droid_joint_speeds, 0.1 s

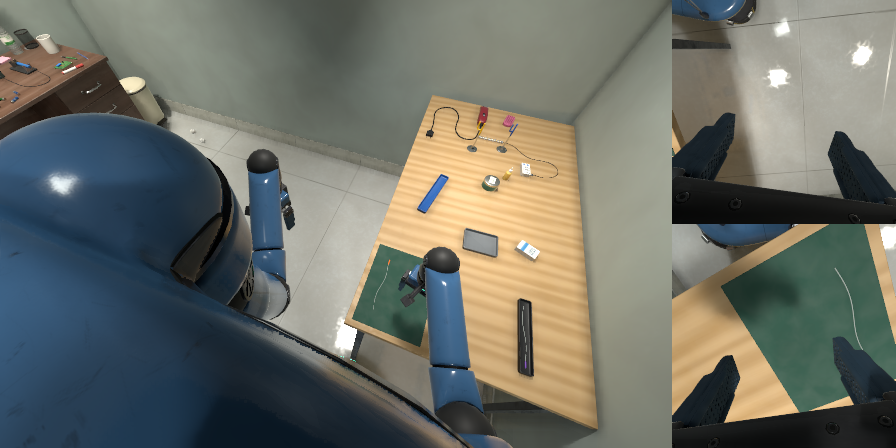R joints -33 16 80 0 -96 33, 460 34 143, 0 0 -100, 0 100 0, 94. L joints 45 11 102 0 -114 -45, 374 505 230, 0 0 -100, 0 100 0, 94. Torso joints 805. Base. Camera 86 42 958, 43 35 -83, 62 -78 0

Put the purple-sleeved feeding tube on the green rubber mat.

[-0.01, 0.00, 0.00, 0.00, 0.00, 0.01, 0.00, 0.01, 0.00, -0.01, 0.00, 0.00, -0.01, 0.00, 0.000, 0.036, -0.166, 0.39]
